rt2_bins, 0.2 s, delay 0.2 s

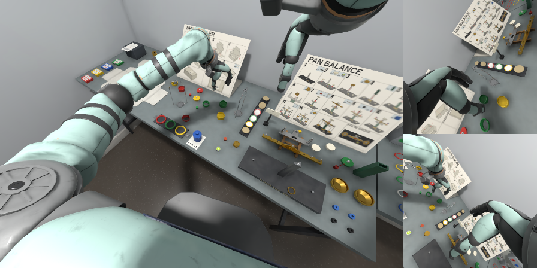R 406 -55 427, -1 0 -100, 100 -2 -1, 81, tips 13 -10 103, 18 89 104, 3 90 105. L 595 94 222, 0 0 -100, -73 68 0, 53, tips 12 -7 105, 18 -72 106, 4 -72 105. Base. Head 17 52. Camera 117 21 595, 51 18 -84, 29 -96 -3

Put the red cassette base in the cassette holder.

0 128 129 128 128 128 128 0 128 128 128 128 128 128 128 128 128 128 129 128 128 128 128 87 128 128 128 128 128 128 128 128 128 154 169 128 128 128
